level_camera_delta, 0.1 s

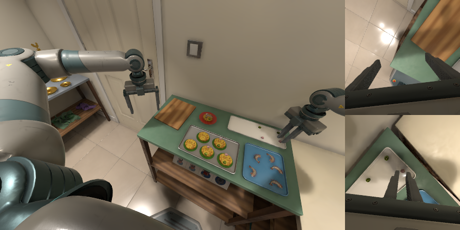R 569 540 360, 0 100 -1, 16 -1 -99, 19. L -148 455 490, 0 100 0, 98 0 19, 128. Base. Camera 577, 0 71 70, 100 0 0

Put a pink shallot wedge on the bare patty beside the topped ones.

R500506500500500500500 L500500500 B500500500
